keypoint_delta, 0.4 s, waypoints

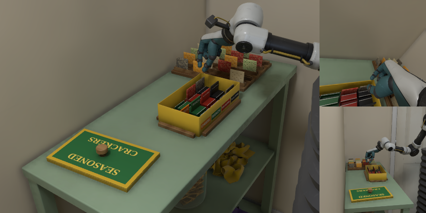R 110 483 1072, -32 95 -1, -37 -11 92, 5, tips 15 32 124, 15 61 126, 7 44 74, -10 40 66, -22 39 60. Base. Camera 589, -3 50 86, 100 5 0

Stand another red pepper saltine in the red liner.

R533499547507504523534505535t500500500i500500500m500500500r500500500l500500500 B500500500
